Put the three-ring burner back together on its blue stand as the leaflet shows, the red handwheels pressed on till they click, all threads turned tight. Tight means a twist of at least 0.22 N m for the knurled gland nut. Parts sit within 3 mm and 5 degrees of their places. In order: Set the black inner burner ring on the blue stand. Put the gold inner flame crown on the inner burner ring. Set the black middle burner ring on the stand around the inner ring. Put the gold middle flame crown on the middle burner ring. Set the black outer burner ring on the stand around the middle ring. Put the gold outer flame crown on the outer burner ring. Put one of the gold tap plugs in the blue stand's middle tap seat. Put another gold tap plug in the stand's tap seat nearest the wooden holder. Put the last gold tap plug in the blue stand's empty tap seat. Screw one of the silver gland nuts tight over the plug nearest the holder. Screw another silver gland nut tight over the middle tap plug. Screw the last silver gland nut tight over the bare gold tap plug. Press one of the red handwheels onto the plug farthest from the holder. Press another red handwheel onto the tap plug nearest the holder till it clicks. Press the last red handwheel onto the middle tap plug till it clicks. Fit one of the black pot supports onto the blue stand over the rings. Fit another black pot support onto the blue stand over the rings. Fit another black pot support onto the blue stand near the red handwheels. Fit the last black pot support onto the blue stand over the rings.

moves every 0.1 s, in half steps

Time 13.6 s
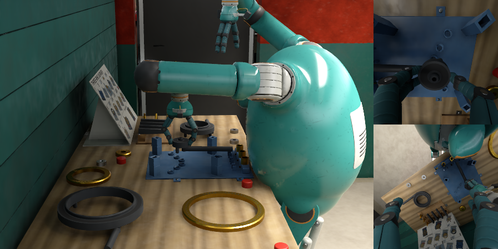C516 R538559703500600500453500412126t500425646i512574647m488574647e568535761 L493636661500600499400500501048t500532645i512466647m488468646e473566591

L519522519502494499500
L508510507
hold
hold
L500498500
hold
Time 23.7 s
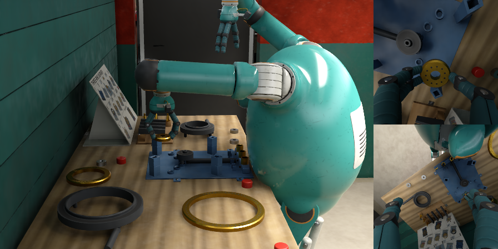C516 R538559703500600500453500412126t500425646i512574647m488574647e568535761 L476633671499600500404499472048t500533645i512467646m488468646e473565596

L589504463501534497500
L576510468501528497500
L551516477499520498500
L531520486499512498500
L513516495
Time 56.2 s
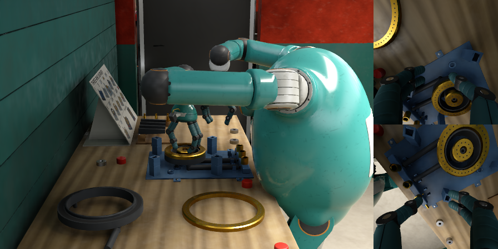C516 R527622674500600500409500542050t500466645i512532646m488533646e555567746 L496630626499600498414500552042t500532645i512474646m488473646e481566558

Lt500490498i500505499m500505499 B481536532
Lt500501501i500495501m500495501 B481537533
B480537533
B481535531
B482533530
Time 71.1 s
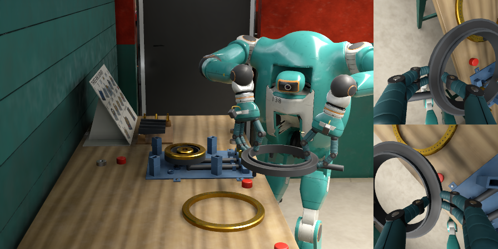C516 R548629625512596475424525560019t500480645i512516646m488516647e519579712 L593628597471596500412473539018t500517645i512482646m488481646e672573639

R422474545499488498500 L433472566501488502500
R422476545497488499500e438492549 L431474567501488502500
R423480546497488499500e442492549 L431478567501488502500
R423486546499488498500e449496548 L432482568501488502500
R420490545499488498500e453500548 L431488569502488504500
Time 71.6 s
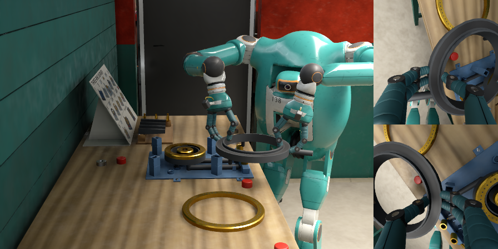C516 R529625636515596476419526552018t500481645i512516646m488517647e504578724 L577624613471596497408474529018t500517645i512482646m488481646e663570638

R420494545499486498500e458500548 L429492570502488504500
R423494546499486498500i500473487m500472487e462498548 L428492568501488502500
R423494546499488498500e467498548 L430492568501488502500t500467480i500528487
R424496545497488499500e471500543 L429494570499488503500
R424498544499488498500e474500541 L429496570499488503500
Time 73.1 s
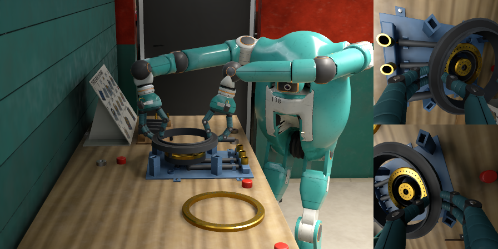C516 R470634670522596482406526522018t500481645i512516646m488517647e489580748 L523632663474596488404473498018t500517645i512482646m488481646e612573658

R499532503 L498530505499500503500
R504520498 L501518502
R504508500 L501506502
R503500501
hold
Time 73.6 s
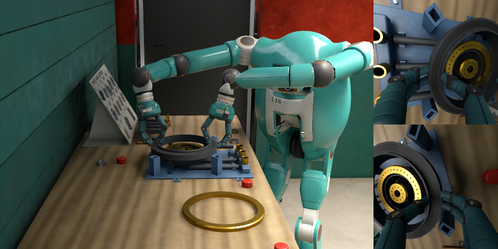C516 R470639670522596482406526522018t500481645i512516646m488517647e489583748 L523638664474596488404473497018t500517645i512482646m488481646e611576659

hold
hold
L500494500
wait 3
L501496502
R504496500
R505498497500500500500 L503498501500500504500
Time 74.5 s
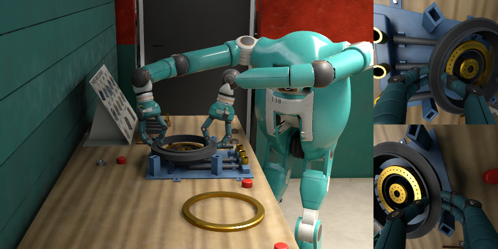C516 R470639670522596482406526522018t500481645i512516646m488517647e489583748 L523638664474596488404473497018t500517645i512482646m488481646e611576659

R507500496 L504502498
R509500495500500500500 L505504497500500504500
R507502496 L505504497
R505502497500500500500 L504504498500500504500
R504504498 L501506502
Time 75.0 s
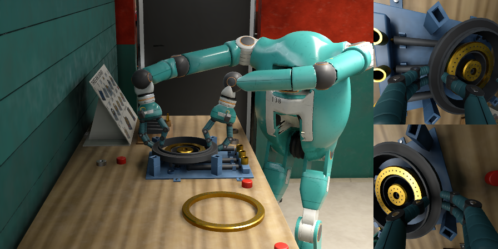C516 R471641669521596483406524522018t500481645i512516646m488517647e489584747 L524640663472595488404472497018t500517645i512482646m488481646e613578657

R504506500 L501506502
R503506501 L501506502
R503506501 L501504502
R502506499 L499504503
R502506499 L501506502
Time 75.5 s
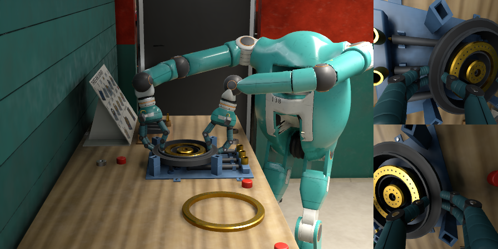C516 R471644669521596483405524522018t500481645i512516646m488517647e490585747 L524643663472595488404472497018t500517645i512482646m488481646e613579657

R503506501 L500506500
R503506501 L500504500
R503506501 L501504502
R503506501 L501504502
R503506501 L501506502
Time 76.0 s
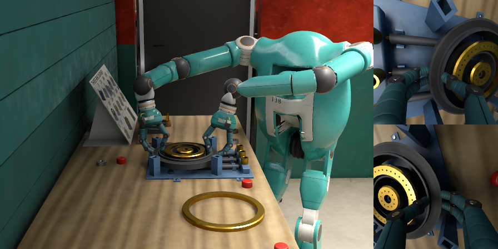C516 R471646669521596483405524522018t500481645i512516646m488517647e490587747 L524646663472595488404472497018t500517645i512482646m488481646e613581658

R503506501 L501506502
R503508501e499500503
Re499500503 L500508500
R500496500500500500500 L500496500
hold
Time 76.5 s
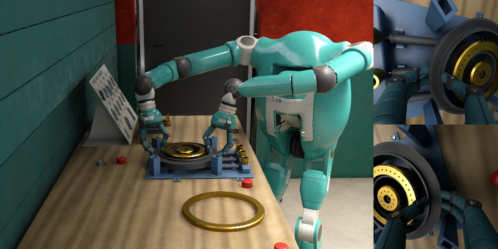C516 R471646669520596483405524522018t500481645i512516646m488517647e490586747 L524646663472595488404471497018t500517645i512482646m488481646e613581658

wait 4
R500496500500500500500
hold
hold
hold
R500496500500500500500 L501496502
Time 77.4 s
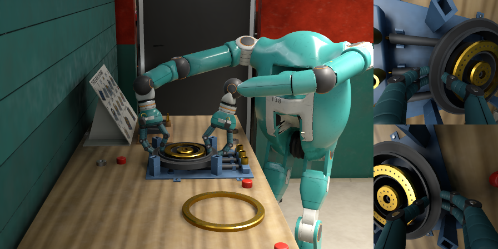C516 R471646669520597484405523521018t500481645i512516646m488517647e490586747 L524646663472595488404472497018t500517645i512482646m488481646e613581658

hold
hold
R501496502t500534481i500472486
R501500502t500531483i500475487m500475488 L500500500500500500500t500469483i500525489m500524490
Rt500515494i500488495m500488496 Lt500485494i500512496m500511496
R503500501498502496500t500499500i500501500m500500501 Lt500501500i500500501m500500501
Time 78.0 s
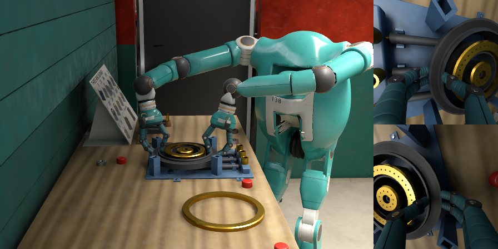C516 R471646669519597484405522521019t500481645i512516646m488517647e490586747 L524646663473596488404472496018t500517645i512482646m488481646e612581658

R504502500497502495500t500498500i500502500m500502500 Lt500502500i500498500m500498500
Rt500497500i500502500m500502500 L500502500t500503500i500497500m500497500
Rt500497500i500503500m500503499 Lt500503499i500497499m500497499
Rt500495500i500506500m500506499 Lt500503500i500497500m500497500
Rt500493500i500506500 Lt500504500
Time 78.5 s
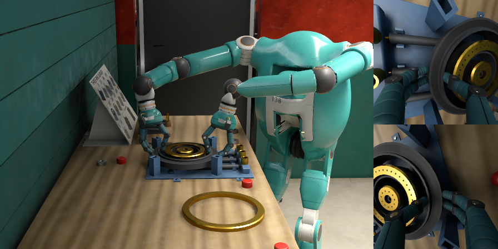C516 R471647669521596482406525522026t500479645i512521647m488522647e490586747 L524646663472595488404472497026t500520645i512478646m488477646e613581658

Rt500492501i500504500m500503500 Li500499500m500500501
R502498499t500491501i500501500 L500498500t500504501m500501500
R502494499t500491502 L500494500t500505501
R504480498t500486501i500504500m500504500 L497484499t500512501i500495500m500495500
R504462500t500486501 L497466499t500514501
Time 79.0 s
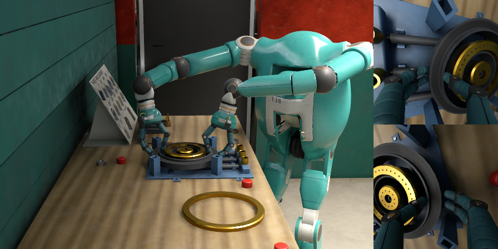C516 R471645669521596482406525522034t500474645i512525647m488526647e490586747 L524645663472595488404472497028t500522644i512476646m488476646e613581658

R504448500t500485501 L497448499t500515501
R502444499t500491501 L497434499t500513501i500497500m500497500
R499448498t500504500 L500432500t500501500
R500466500t500508500 L500436500t500495500
R501484502t500508500 L500452500
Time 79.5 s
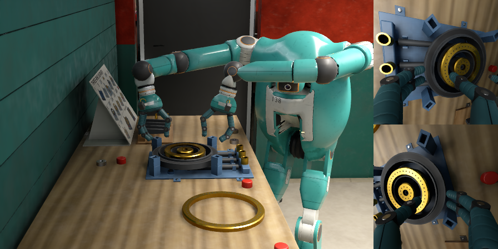C516 R472633669521596482406525522047t500465646i512529647m488529647e489580748 L524629663472595488404471497046t500534645i512471646m488471646e613572657

Rt500505500 L499472498
L500486500t500498500
hold
hold
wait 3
R500502500 L500502500
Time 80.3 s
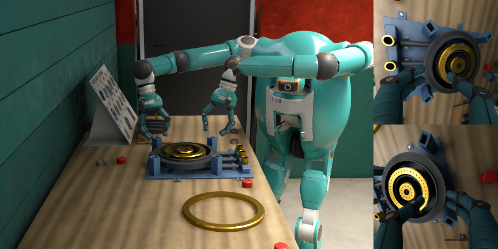C516 R472632669521596482406525522042t500470646i512529647m488529647e489580748 L524625663472595488404472497042t500530645i512471646m488471646e613570657

hold
hold
hold
B502501499
B509505497
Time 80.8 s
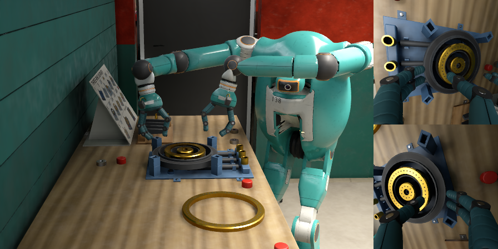C516 R471632669521596482406525522042t500470646i512529647m488529647e489580748 L523625663472595488404472497042t500530645i512471646m488471646e613570656

B519512494
L501502493500500500500 B529519490
B539524487
B547528485
B552531483
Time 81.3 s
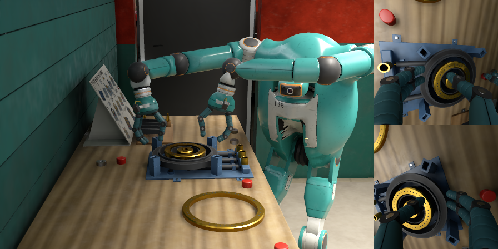C516 R468632653520596481407525526042t500470646i512529647m488529647e489580733 L520625644472595489404471501042t500530645i512471646m488471646e609570637

B555533481
B556534481
B555533482
B552531483
B547528484
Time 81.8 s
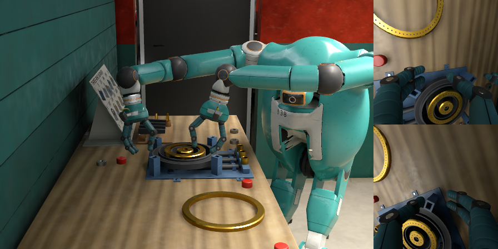C516 R462632631519596480409525532042t500470646i512529647m488529647e487580708 L513626619471595491404471507042t500530645i512471646m488471646e601570604

B539524486
B530519489
B520513493
B510506497
hold
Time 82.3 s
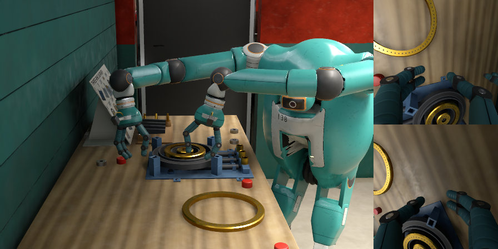C516 R457632619519596480410525535042t500470646i512529647m488529647e486580695 L508626605471595492405472510042t500530645i512471646m488471646e596570587

hold
hold
hold
hold
hold
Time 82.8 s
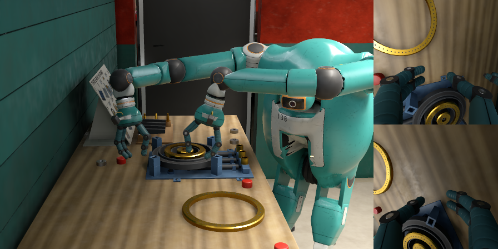C516 R458632620519596480410525535042t500470646i512529647m488529647e486580696 L508626606471595492405472510042t500530645i512471646m488471646e596570587

hold
L503502496500502500500
L509504486499504498500
R504502495 L520510469500510496500
R513504491503502501500 L531514452499516494500
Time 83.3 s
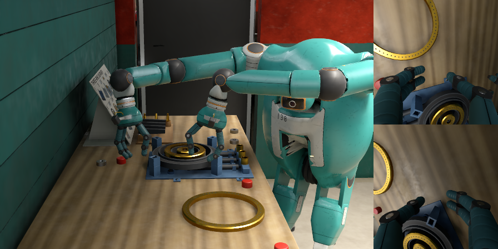C516 R458632620519596479410525535042t500470646i512529647m488529647e486580695 L510627603472596493405473514042t500530645i512471646m488471646e598570585

R532508480504506500500 L544518433500522491500
R550510466505512502500 L552522420499526489500
R568514454508516502500 L557526412498528488500
R581516445509518504500 L557526412498528488500
R589518441509518504500 L555524413501528488500
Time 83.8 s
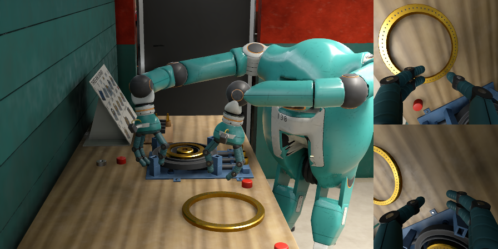C516 R475636608514598484414520548042t500470646i512529647m488529647e487582690 L525633580481598498409483539042t500530645i512471646m488471646e609573576

R590520440511518503500 L555524413501528490500
R590520440511520503500e527502440 L557526412501530490500
R590518440509520504500 L557526412501530488500
R588520444509518504500 L555526416501528490500
R582520446509518504500 L550526421502528492500
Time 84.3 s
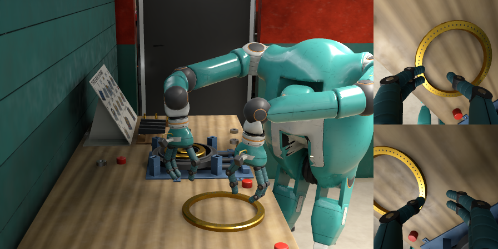C516 R498642593508599492424512563042t500470646i512529647m488529647e495584674 L540640557490599504421490561042t500530645i512471646m488471646e618576570

R568520457506514503500 L543526436502522492500
R549520469504510503500 L530522454502516495500
R525514484 L516516475501510497500
R510508493500502500500 L506508490499504498500
R502502499500502500500 L501502497
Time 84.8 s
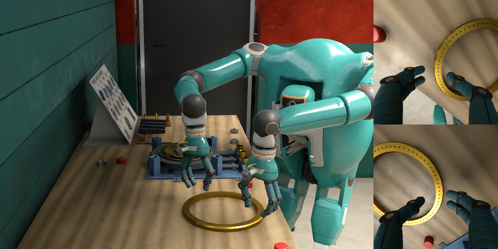C516 R507645587506600494428509569042t500470646i512529647m488529647e502586665 L546644549494600506428491569042t500530645i512471646m488471646e619579570

R500502500
R500500500
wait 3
R498502501 L498502501
R496506502 L496506502
R495514503 L494514506
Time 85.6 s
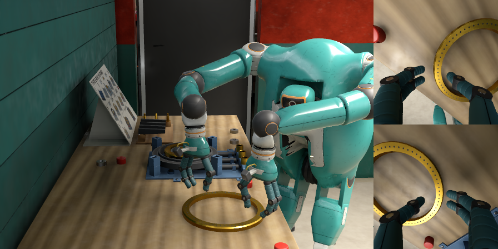C516 R507646587506600494428508569042t500470646i512529647m488529647e502587665 L546645549494600506428492569042t500530645i512471646m488471646e619579570

R493522504 L492522507
R493530504501498502500 L493528504
R495532503t500505500i500496500m500495500 L495530503t500496500i500503500m500504500
R498530501i500495500 L496532502t500495500i500504500m500505500
R500526500t500506500i500495500m500495500 L500528500t500495500
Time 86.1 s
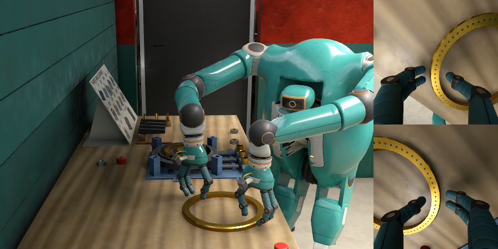C516 R506653588505600495428508569036t500473646i512526647m488526647e503590666 L544652550494600506428492569037t500527645i512473646m488474646e616583572

R500520500t500506500i500495500m500495500 L502518499t500495500i500504500m500505500
R501512502t500506500i500495500m500495500 L500510500t500495500i500504500m500504500
Rt500506500i500495500m500495500 Lt500495500i500504501m500504501
Rt500506500i500495500m500495500 Lt500495500i500504501m500504501
Rt500506500i500495500m500495500 Lt500495500i500504500
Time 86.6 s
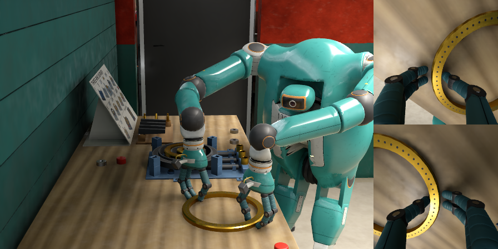C516 R506655588505600494428507569021t500481646i512519647m488520646e503591666 L544654549494600505428492569025t500520645i512478647m488478647e616584572

Rt500501500i500495500 L497510504501502502500t500495500i500505500m500505500
Ri500495500m500496500 Lt500500499i500505500m500505500
Ri500501500m500496500 Lt500501500i500505500
Ri500501500m500496500 Li500505500m500504500
Rm500496500 Li500504500m500504500
Rt500505498i500498500m500499500 Li500504500
Rt500513495i500492498m500493498 Li500504501m500504501
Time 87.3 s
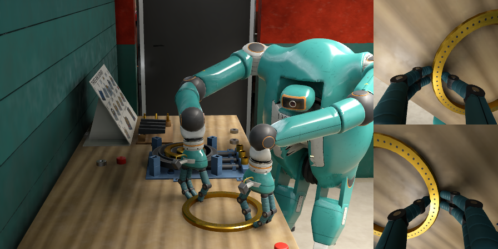C516 R506655588505600495428507569017t500482646i512517646m488515646e503591666 L544654549494600505428493569018t500519646i512485646m488483646e616584572

Rt500519492i500487496m500488496 Li500499501m500503501
Rt500519491i500486494m500486494 Lm500504501
Ri500486494 L497508504i500499500m500505500
Rt500518492 L497504504t500495498i500503499m500502499
R501502497i500486495 L497502504t500488496i500509497m500507497
Lt500481492i500514494m500512495
Lt500481492i500515494m500515494
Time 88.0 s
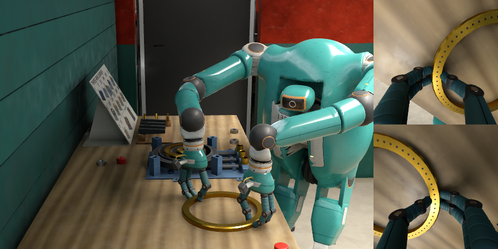C516 R506656588505600495428507569013t500485645i512515646m488514646e503591666 L544654550494600505428492569013t500517645i512487646m488486646e617584572

Li500516494
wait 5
R502496499 L498496501
R502488499 L498488501
R502468499e494478501 L498466501
R502446499 L498444501
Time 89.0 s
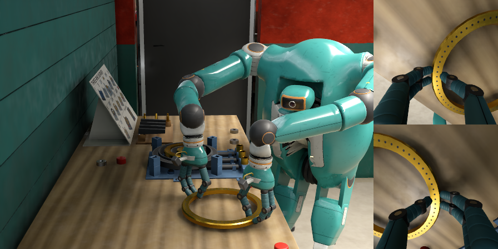C516 R506651588505600495428507569013t500485645i512516646m488514646e502590666 L544649549494600505428492569013t500517645i512487646m488486646e617583571

R502424499 L498426501
R503418501 L499420503
R500422500 L498422501
R500436500 L498436501
R502458499 L498458501
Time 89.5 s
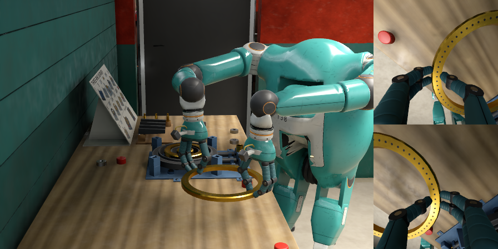C516 R505634588505600494428507569013t500485645i512516646m488514646e501580666 L544632549494600505428492569013t500517645i512487646m488486646e618572570

R502478499 L498478501
R502490499 L499492503
hold
R502498499499500498500
hold
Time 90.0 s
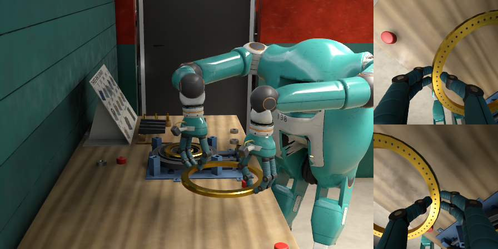C516 R505631588505600495428508569013t500485645i512516646m488514646e500579666 L544629550494600505428492569013t500517645i512487647m488486646e618571570

B499500499
B497497493
B492493480
L497498504 B485488465
B479483451
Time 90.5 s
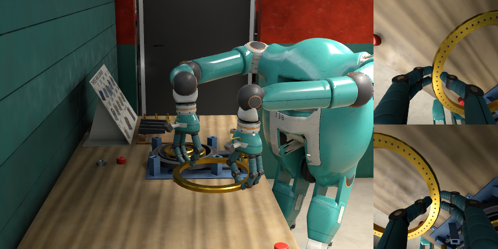C516 R499631601505600494433507574013t500485645i512516646m488514646e500579676 L534629560494600506434492574013t500517645i512487647m488486646e612571574

Ri500484494m500485494 B474480440
B470478432
B468477428
B468476426
B469477427
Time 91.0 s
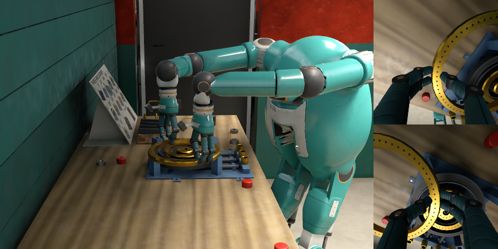C516 R484631649504600493452508587013t500485645i512516646m488514646e503579725 L509629601496600507453492588013t500517645i512487647m488486646e586571598

B471478432
B474480440
B478483450
B484488462
B490493477
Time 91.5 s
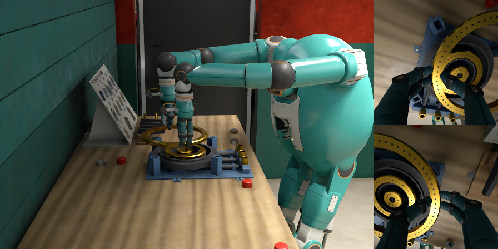C516 R481631696502600492472508596013t500485645i512516646m488514646e515579763 L495629643498600507473492596013t500517645i512487647m488486646e570571622

B497497491
hold
L499500498
hold
hold
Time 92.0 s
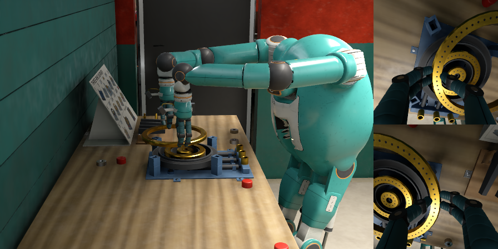C516 R481631696502600493473508596013t500485645i512516646m488514646e516579766 L495629643498600508473492596013t500517645i512487647m488486646e569571623

hold
hold
R500500500 L500500500
R504500498 L504500498
R508498493 L508498493
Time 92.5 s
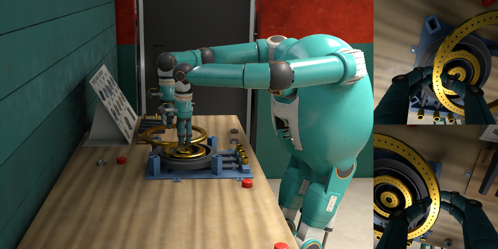C516 R481631696502600492473508596013t500485645i512516646m488514646e516579766 L495629643498600508474492596013t500517645i512487646m488486646e569571623

R517500484 L517500484
R525506475 L526506477
R531516469500498500500 L534516470500498500500t500483493i500516493
R531526469 L534526470
R526530477 L527528479
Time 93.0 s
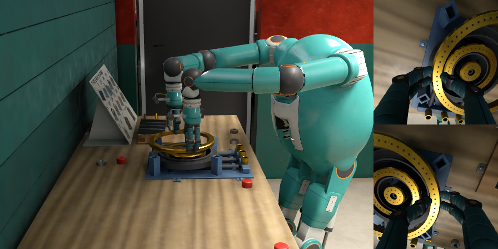C516 R488635689502600493472508596013t500485645i512516646m488514646e517582762 L502634636497600507473492596013t500517645i512487646m488486646e575573615

R517528484t500517493 L517528486
R508518493 L508518493
R504508498 L504510498
R502502499
hold
